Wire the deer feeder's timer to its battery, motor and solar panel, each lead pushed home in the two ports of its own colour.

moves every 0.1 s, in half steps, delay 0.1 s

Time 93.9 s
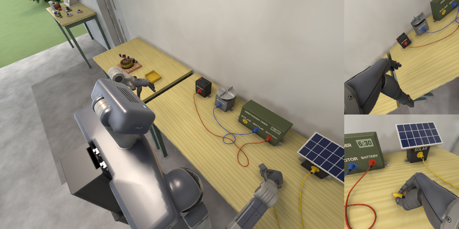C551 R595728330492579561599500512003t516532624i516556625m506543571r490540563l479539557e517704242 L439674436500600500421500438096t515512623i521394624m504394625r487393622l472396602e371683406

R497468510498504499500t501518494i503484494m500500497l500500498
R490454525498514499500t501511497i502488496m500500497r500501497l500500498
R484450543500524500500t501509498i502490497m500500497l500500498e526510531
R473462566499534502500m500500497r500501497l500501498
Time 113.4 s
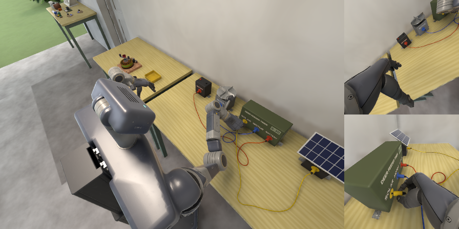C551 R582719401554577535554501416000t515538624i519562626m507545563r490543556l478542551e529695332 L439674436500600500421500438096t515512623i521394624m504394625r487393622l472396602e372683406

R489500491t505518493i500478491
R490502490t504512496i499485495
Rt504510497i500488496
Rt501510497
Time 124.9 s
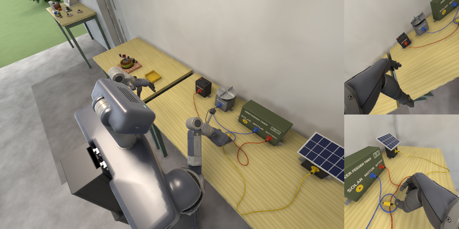C551 R552708373545578542567502425015t515525624i515568625m506543574r490540566l478539559e505718313 L439674436500600500421500438096t515512623i521394624m504394625r487393622l472396602e372683406

R486474469498470499500e523506465
R486480473498474499500e516504470
R486488482498482499500e511504480
R492494488500490500500e506502492
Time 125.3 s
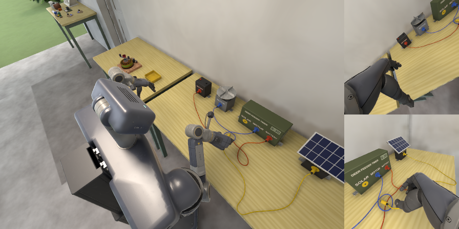C551 R549701367536579551582500442015t515525624i515568625m506543574r490540566l478539559e509719304 L439674436500600500421500438096t515512623i521394624m504394625r487393622l472396602e372683406

Re504500498
hold
hold
R508520512
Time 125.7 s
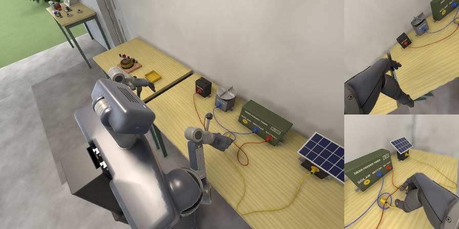C551 R548700366533579552584500446015t515525624i515568625m506543574r490540566l478539559e510720303 L439674436500600500421500438096t515512623i521394624m504394625r487393622l472396602e371683406

R516540525
R522552533500500500500
R524556534
R520550529
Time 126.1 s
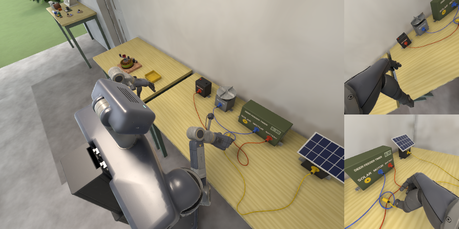C551 R551707371533579552584500446015t515525624i515568625m506543574r490540566l478539559e509720301 L439674436500600500421500438096t515512623i521394624m504394625r487393622l472396602e371683406

R515538522500500500500
R507522511
hold
hold
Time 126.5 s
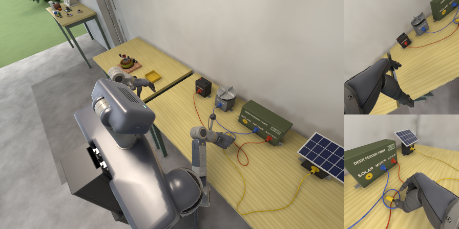C551 R555716376533579552584500446015t515525624i515568625m506543574r490540566l478539559e508721301 L439674436500600500421500438096t515512623i521394624m504394625r487393622l472396602e371683406

hold
hold
R508518516500510500500
R514534534500518500500
R514544537500520500500
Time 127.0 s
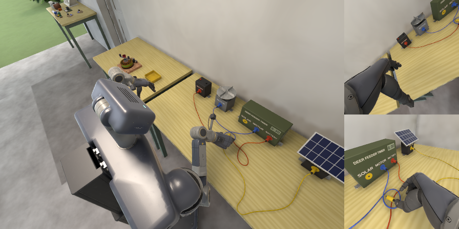C551 R555717378535579551583500444015t515525624i515568625m506543574r490540566l478539559e509720302 L439674436500600500421500438096t515512623i521394624m504394625r487393622l472396602e371683406

R513546528500518500500
R509538517500510500500
R505528507500504500500
R502516501
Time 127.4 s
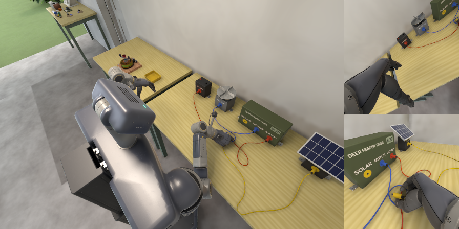C551 R559726384541579546575500434015t515525624i515568625m506543574r490540566l478539559e511718308 L439674436500600500421500438096t515512623i521394624m504394625r487393622l472396602e371683406

hold
hold
Rt499500500
Rt499504500i499496500
R501504498t500505500i500496500
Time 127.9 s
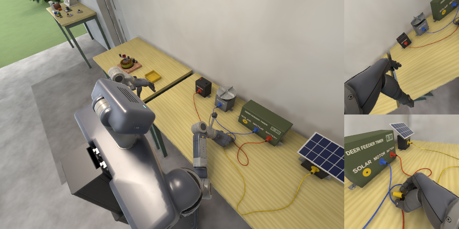C551 R559728385541579546575500433015t516525624i515568625m506543574r490540566l478539559e511718308 L439674436500600500421500438096t515512623i521394624m504394625r487393622l472396602e371683406

R502506501t500505500i500495500
Rt500504500i501494500
Rt500504500
Rt500504500i500497499
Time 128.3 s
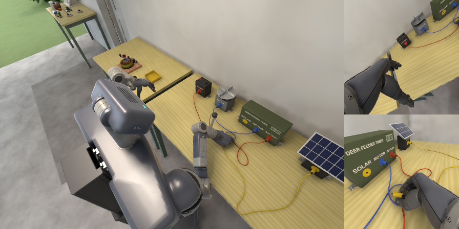C551 R559728385541579545574499433009t515531624i515566626m506543574r490540566l478539559e511718308 L439674436500600500421500438096t515512623i521394624m504394625r487393622l472396602e372683406

Rt499500500i500496499
Rt500504499i501491498l501500500
Rt501510497i502485496m500500497r500500497l501500498
Rt501516494i503480493
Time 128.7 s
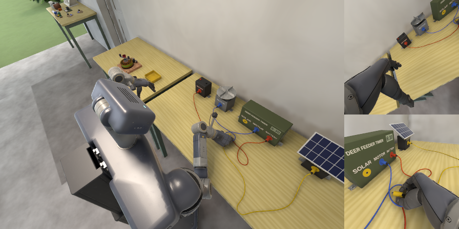C551 R559728385541579545574499433005t515533624i516564626m506543574r490540566l478539559e511718308 L439674436500600500421500438096t515512623i521394624m504394625r487393622l472396602e372683406

Rt501516494i502481493m500500497r500500497l501500497
Rm500500497r500500497
R500492500i503482494m500500497l501500498
R503474502m500500497r500500497l500500498
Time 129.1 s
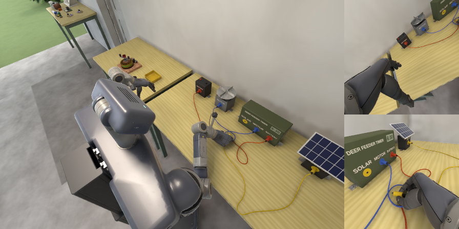C551 R559728385541579546575499433001t515536623i516560625m507544570r490540562l479539556e511718308 L439674436500600500421500438096t515512623i521394624m504394625r487393622l472396602e371683406

R512454507503506500500t502516494m500500497r500500497l500500498
R520442513503512500500
R540458527501518498500i503483493m500500497r500501497l500501498
R559486542501522498500
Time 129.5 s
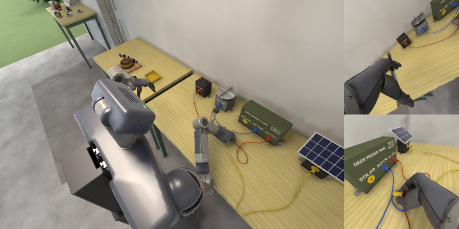C551 R562719387543578544572500430002t515535624i516559625m507544567r490540559l479539554e514715314 L439674436500600500421500438096t515512623i521394624m504394625r487393622l472396602e371683406

R562506544504520498500m500500497l500501498
R556510539504516498500
R540508529501510498500m500501498r499501499l500501499
R528506520
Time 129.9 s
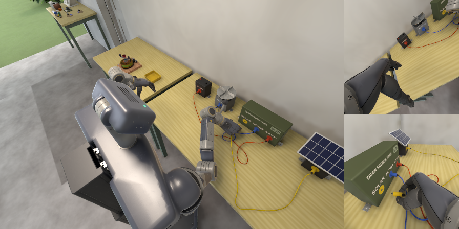C551 R575718396550577539560500420002t515535624i516559625m507544564r490541557l479541552e519706326 L439674436500600500421500438096t515512623i521394624m504394625r487393622l472396602e371683406

R517504511
Rr500502499
hold
R500502497
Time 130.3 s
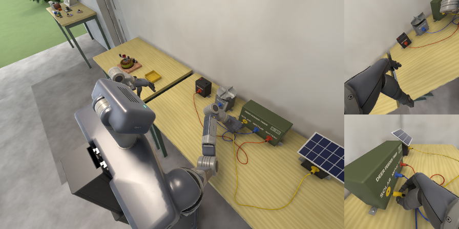C551 R579719399551577538559500419002t515535624i516559625m507545563r490543556l478541551e520703330 L439674436500600500421500438096t515512623i521394624m504394625r487393622l472396602e371683406

R500502497
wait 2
R503500500501504498500
R506498499501508498500
R504500501501506498500
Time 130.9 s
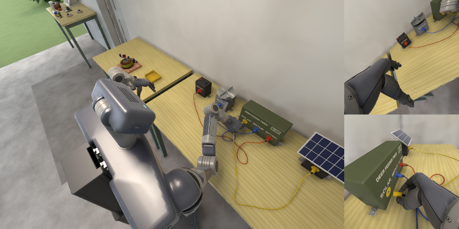C551 R580719399552577537557500418002t515535624i516559625m507545563r490543556l478541551e520702330 L439674436500600500421500438096t515512623i521394624m504394625r487393622l472396602e371683406

R501502498
hold
hold
hold
R503502502501502498500t502520493i503480492
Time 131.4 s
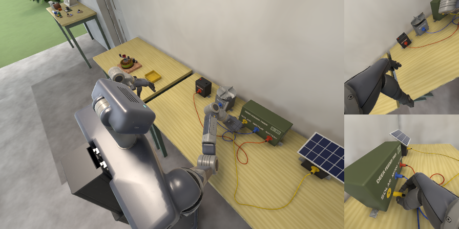C551 R580719399553576536556500417002t515535624i516559625m507545563r490543556l478541551e521702331 L439674436500600500421500438096t515512623i521394624m504394625r487393622l472396602e371683406

R508502506501504498500t502520492
R511500509t502521492
R511500506i504479491
R506500502
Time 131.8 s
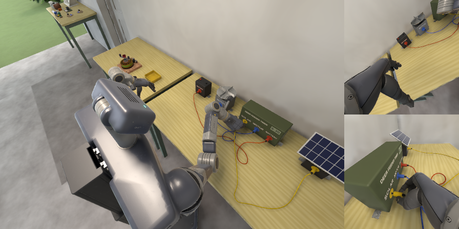C551 R582719401555576536555500416002t515535624i516559625m507545563r490543556l478541551e521700333 L439674436500600500421500438096t515512623i521394624m504394625r487393622l472396602e371683406

hold
hold
hold
R504502501
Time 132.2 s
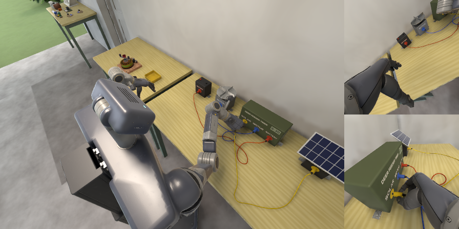C551 R582719401555576535554500416002t514535623i516559625m507545563r490543556l478541551e521699333 L439674436500600500421500438096t515512623i521394624m504394625r487393622l472396602e371683406

R506502502
hold
R504502501t506520492
hold
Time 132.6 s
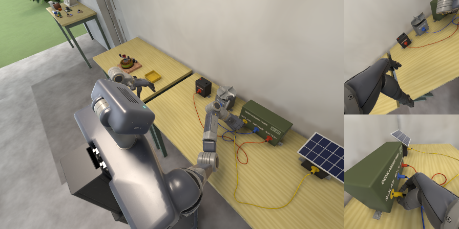C551 R583718401555576535554500416002t513535623i516559625m507545563r490543556l478541551e521699333 L439674436500600500421500438096t515512623i521394624m504394625r487393622l472396602e371683406

hold
R508502506501502498500t506525489i505475488
R510502513501504498500t506526489i505473488
R512500517503506500500i505473487
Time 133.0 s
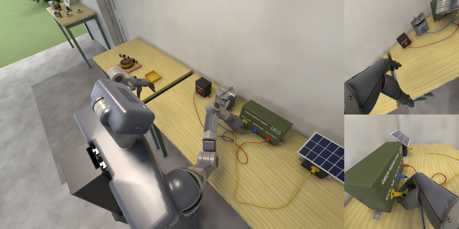C551 R583718402555576535553500415001t513536623i516560625m507545563r490543556l478541551e521698334 L439674436500600500421500438096t515512623i521394624m504394625r487393622l472396602e371683406

R514502518502506501500
hold
Rt505524490
hold
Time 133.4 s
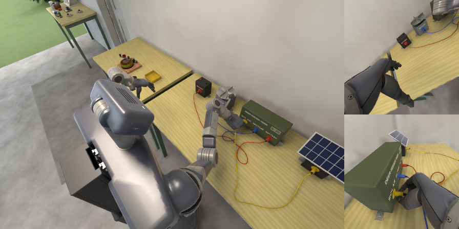C551 R583718403556576532550500413000t512538623i516561625m507545563r490543556l478541551e521695337 L439674436500600500421500438096t515512623i521394624m504394625r487393622l472396602e371683406

hold
R511502512
R512500514
R510498516501498498500
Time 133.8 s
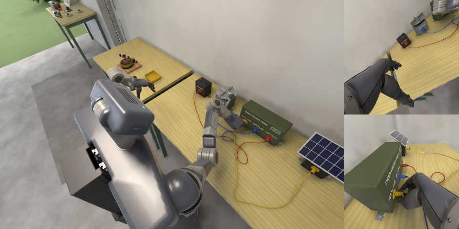C551 R583718403556576532549500413000t511538622i516561625m507545563r490543556l478541551e521695338 L439674436500600500421500438096t515512623i521394624m504394625r487393622l472396602e371683406

R510498516
R510498516
R510500516504498498500
hold
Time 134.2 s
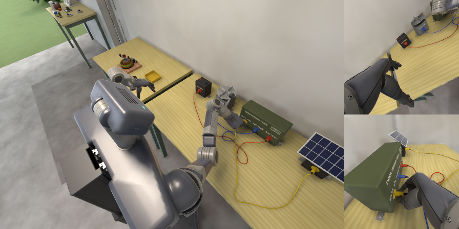C551 R583718403556577531549499413000t511539622i516562626m507545563r490543556l478541551e521694338 L439674436500600500421500438096t515512623i521394624m504394625r487393622l472396602e372683406

hold
R512498517
R512498520
R514500521502498497500
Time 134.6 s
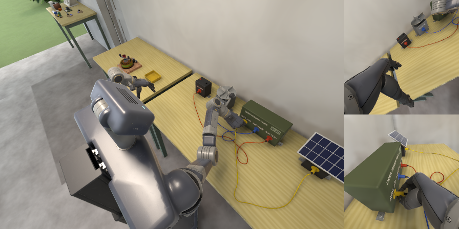C551 R584718403557576531548500412000t510540622i515563626m507545563r490543556l478541551e521693339 L439674436500600500421500438096t515512623i521394624m504394625r487393622l472396602e372683406

R513500523502500497500
R514498521504498498500
hold
hold
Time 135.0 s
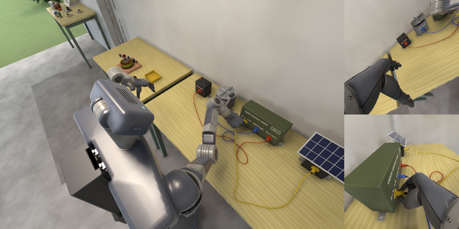C551 R584718404557576529546499411000t509541622i515564626m507545563r490543556l478541551e521691341 L439674436500600500421500438096t515512623i521394624m504394625r487393622l472396602e372683406

R514500521504496498500
R513500523504498498500
R514500524
R514500524504498498500
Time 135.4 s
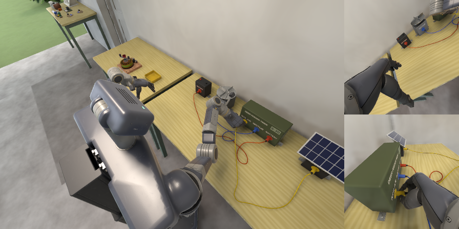C551 R584718404558576528545500411000t509542621i515565626m507545563r490543556l478541551e521690341 L438674436500600500421500438096t515512623i521394624m504394625r487393622l472396602e371683406

hold
hold
hold
R507500511t505509497i503482495
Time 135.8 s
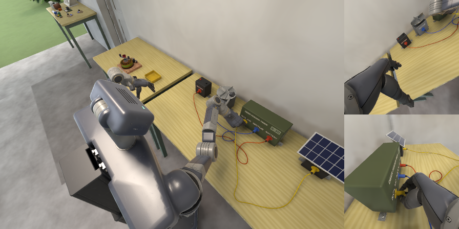C551 R584718404558577528543500410000t508543621i515565626m507545563r490543556l478541551e521689342 L438674436500600500421500438096t515512623i521394624m504394625r487393622l472396602e372683406

R499502502t501500500i500499500
R499502502t500499500i500501500
Rt499498500i500502500
Rt499497500i500501500
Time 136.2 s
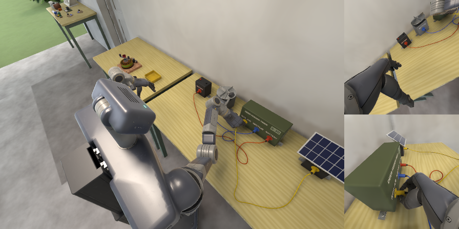C551 R583718405558576530545501411000t509542621i514569626m507545563r490543556l478541551e521692340 L439674436500600500422500438096t515512623i521394624m504394625r487393622l472396602e371683406

R501502498500498500500i500500499
Rt500498500
R498502496500498500500
R494504488499490502500
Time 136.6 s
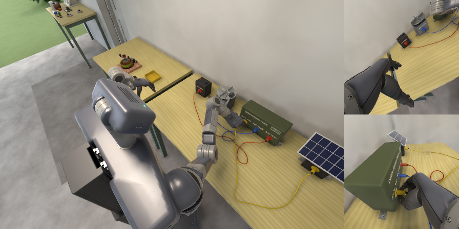C551 R584718405558576530546500411004t508539621i514570626m507545563r490543556l478541551e521692340 L439674436500600500422500438096t515512623i521394624m504394625r487393622l472396602e371683406

R487508477496480505500i501499500e509542456
R485512470496474505500t501497501i500498500m500500502r500499501l500499501
R488512473496476505500t504494502i501496500m500499506r500500503l500499504
R492508484498486503500t505493502i500496500m500498507r500499505l500499503
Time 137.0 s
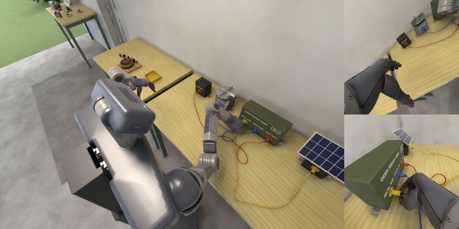C551 R581720400550578537559500419004t509537622i515569626m507545564r490543556l478541552e522700332 L439674436500600500421500438096t515512623i521394624m504394625r487393622l472396602e371683406

Rt504494502m500499507r500497505l501499506
Rt503496501m499500505r500498505
Rt502497501r500499504l501499504
R500500497t502503501i501495500m500500503r500500504
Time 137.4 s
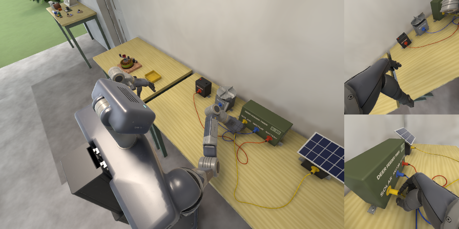C551 R580720400548579538562500422009t514530624i515566626m506543572r490540563l479539558e522703329 L439674436500600500421500438096t515512623i521394624m504394625r487393622l472396602e371683406

Ri501494500m500500502
Rt500505500i500494500l500500501
Rt500506500i500494500
Rt500505500i501494500
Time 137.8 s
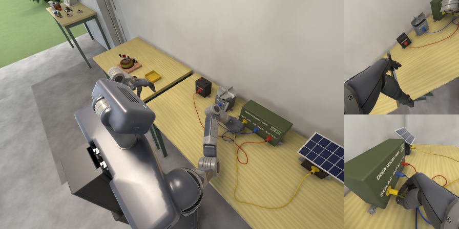C551 R580720399548579538562500422002t515534625i516560626m506543574r490540566l479539560e522703329 L439674436500600500421500438096t515512623i521394624m504394625r487393622l472396602e371683406

Rt500505500i501494500
Rt500505500
Rt500503499i500497499
Rt500508497i501491497m500500499r500500499l500500499
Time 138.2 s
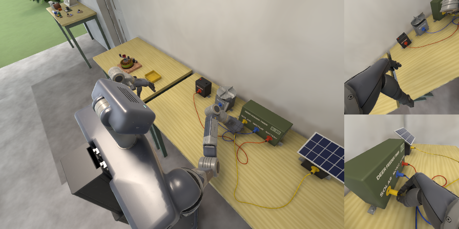C551 R580720399548579538562500422000t515538625i516556627m506543574r490540566l478539560e522703329 L439674436500600500421500438096t515512623i521394624m504394625r487393622l472396602e371683406

Rt501512496i502486496m500500497r500500497l501500497
Rt501512496i502485495
Rm500500497r500500497l501501497
Rt501513495i502485494m500500497r500500497l501500497
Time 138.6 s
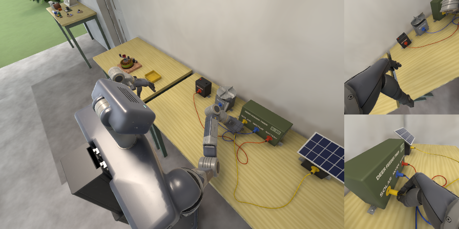C551 R580720399548579538562500421000t515540624i516552626m506543571r490540563l479539557e522703329 L439674436500600500421500438096t515512623i521394624m504394625r487393622l472396602e371683406

Rt502517495i503484494m500500497l501500498
Rt502518494i503484494m500500497r500500497l500500498
Rt502521493i504482492m500500497r500500497l500500498
R503496505t502523491i503479490m500500497l500500498
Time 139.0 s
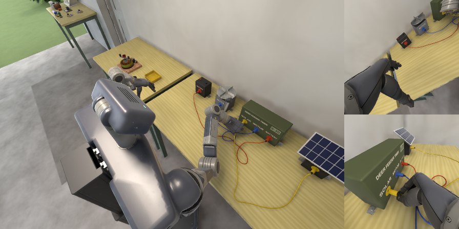C551 R580720399548579538562500421000t515540625i517551626m506543568r490540560l479540554e522703329 L439674436500600500421500438096t515512623i521394624m504394625r487393622l472396602e372683406

R507494508t502523491i504478490m500500497r500501497l500501498
R507494511
R510496513m500501498l500501499
R512498514
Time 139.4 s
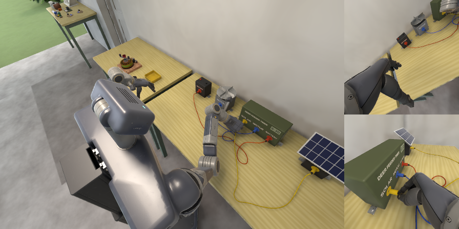C551 R580720400548579537561500421000t515544624i516554626m506543564r490541557l479540552e522702330 L439674436500600500421500438096t515512623i521394624m504394625r487393622l472396602e371683406

R514498518r499501499l500501499
R515498520
R517496521
R517496521504496498500m500501499r500502499
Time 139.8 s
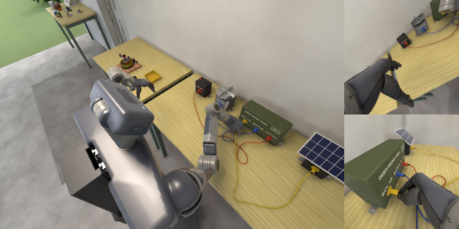C551 R580720400548580536561499421000t514544624i516554626m506544563r490542556l478541551e522701331 L438674436500600500421500438096t515512623i521394624m504394625r487393622l472396602e371683406

hold
hold
R520500523
R520500526
